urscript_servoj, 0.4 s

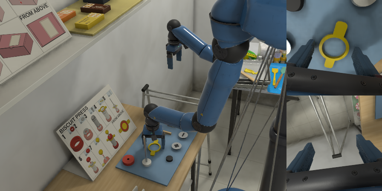R joints 11 24 90 0 -115 -11, 560 -306 269, 0 0 -100, 0 100 0, 94. L joints -13 8 70 0 -78 -52, 458 126 28, 0 0 -100, 91 42 0, 84. Torso joints 845. Base. Camera -199 1106 1165, 48 -67 -57, -84 -53 -8
servoj([0.1867, 0.4274, 1.5730, -0.0002, -2.0005, -0.1866]) # right
rq_move(0) # right
servoj([-0.2338, 0.1363, 1.2227, -0.0037, -1.3608, -0.9063]) # left
rq_move(26) # left
set_torso([0.845])
set_base([0.000, 0.000, 0.0000])

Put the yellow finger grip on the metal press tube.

servoj([-0.2335, 0.1443, 1.1909, -0.0034, -1.3364, -0.9066]) # left
rq_move(99) # left
